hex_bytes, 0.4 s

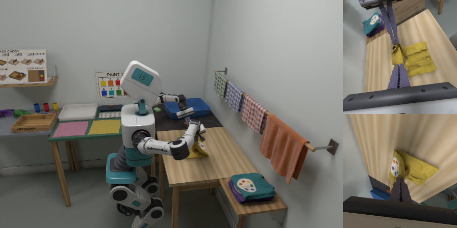R 191 879 1405, 14 78 61, -90 35 -24, 3. L 173 879 1521, 34 78 -52, -93 35 -10, 3. Base. Camera 1024, 1 44 90, 100 -2 0

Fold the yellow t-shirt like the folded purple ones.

7F3A828747837EB6A9FEB7ECA8286277381595DFF0800800800
